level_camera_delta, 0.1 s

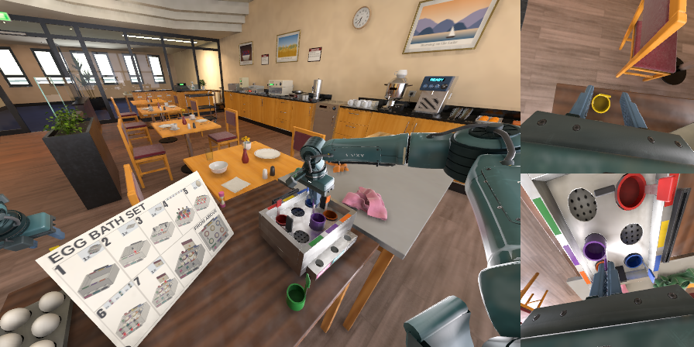R 195 387 489, 22 96 15, -59 1 81, 3. L -639 428 354, -27 86 42, 84 0 54, 48. Base. Camera 582, 0 49 87, 100 0 0

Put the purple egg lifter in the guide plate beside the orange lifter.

R500511500500500500497 L499512500500502500500 B500500500
